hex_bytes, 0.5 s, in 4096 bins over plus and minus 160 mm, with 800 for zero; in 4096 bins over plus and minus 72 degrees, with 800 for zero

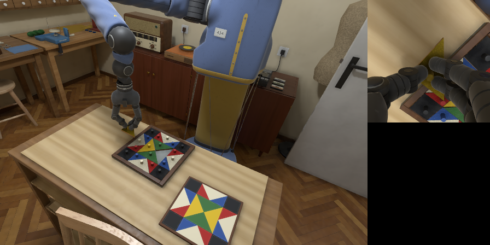R -195 573 714, 0 100 0, 99 0 14, 2, tips 0 -13 176, 15 9 177, -15 14 178. Base. Camera 663, 6 60 80, 100 -9 0

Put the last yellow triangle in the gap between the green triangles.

43BD588138067FCB6FFFF800800800800800800800800800800800800
